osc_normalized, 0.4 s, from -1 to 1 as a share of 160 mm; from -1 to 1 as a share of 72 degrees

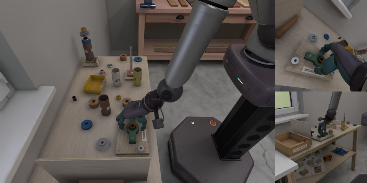R 523 158 41, 0 0 -100, 99 -11 0, 63, tips 15 8 124, 24 85 126, 6 86 126, -10 40 66, -21 39 59. Base. Camera 506 493 572, 0 -71 -70, -100 -1 2

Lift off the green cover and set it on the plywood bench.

[0.000, 0.000, 0.000, 0.000, 0.000, 0.000, -0.10, -0.001, 0.031, 0.000, -0.002, -0.030, 0.002, 0.000, -0.038, 0.000, 0.000, 0.000, 0.000, 0.000, 0.000, 0.000, 0.000, 0.000, 0.000]
